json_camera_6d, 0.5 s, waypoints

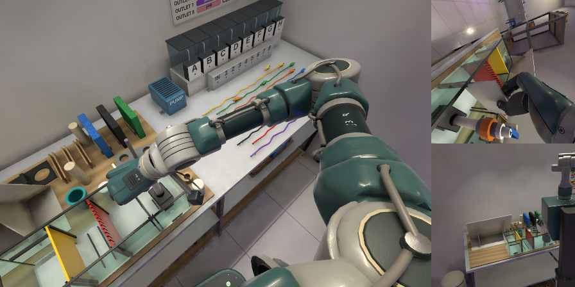R -213 116 532, -38 21 90, -75 51 -43, 0, tips 15 39 124, 24 54 125, 6 54 126, -10 43 55, -22 42 50. Base. Head -28 54. Camera 703, 0 -58 -81
{"arm": {"position": [-0.213, 0.116, 0.532], "rotation": [0.551, 0.834, 0.035, -0.745, 0.510, -0.430], "gripper": 0.000, "thumb": [0.015, 0.039, 0.124], "index": [0.024, 0.054, 0.125], "middle": [0.006, 0.054, 0.126], "ring": [-0.010, 0.043, 0.055], "little": [-0.022, 0.042, 0.050]}, "base": [0.000, 0.000, 0.000], "head": [-0.490, 0.949]}

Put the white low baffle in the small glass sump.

{"arm": {"position": [-0.212, 0.158, 0.589], "rotation": [0.545, 0.837, 0.056, -0.744, 0.513, -0.428], "gripper": 0.000, "thumb": [0.016, 0.052, 0.119], "index": [0.022, 0.046, 0.122], "middle": [0.005, 0.047, 0.121], "ring": [-0.010, 0.042, 0.056], "little": [-0.022, 0.042, 0.050]}, "base": [0.000, 0.000, 0.000], "head": [-0.491, 0.949]}
